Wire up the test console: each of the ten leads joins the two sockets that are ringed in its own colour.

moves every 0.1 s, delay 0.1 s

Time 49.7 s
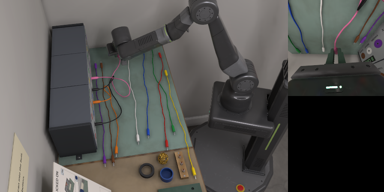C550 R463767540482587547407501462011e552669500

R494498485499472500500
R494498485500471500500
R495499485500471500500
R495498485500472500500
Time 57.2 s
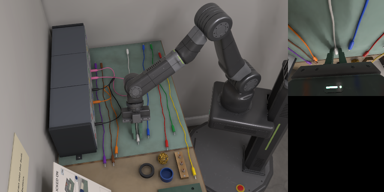C550 R489780430506587451599500511011e556670476

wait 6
R501499501
hold
hold
R500486506499503500500
R498473513499508500500
R493468526500515500500
R487472538501522500500
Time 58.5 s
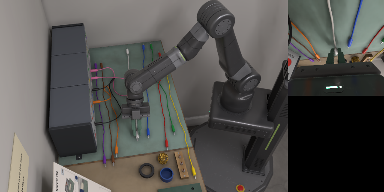C550 R488775433503586450600500505010e560667479

R483481547500526500500
R480490551500528500500
R478496553500529500500
R478498553501529500500
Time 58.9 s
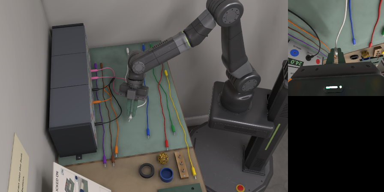C550 R481766451485586452595499468010e567663488

R479499554501528500500
R479499554501528501500
R478499554501529501500
R477500553501529500500
